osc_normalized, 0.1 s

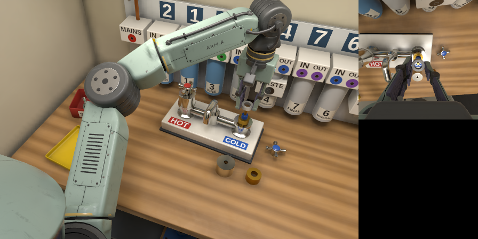R 761 -179 161, 0 0 -100, -11 -99 0, 29. Camera 154 -194 689, 65 23 -72, 34 -94 1

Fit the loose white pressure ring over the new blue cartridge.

[0.000, 0.000, -0.059, 0.000, 0.000, 0.000, 1.00]
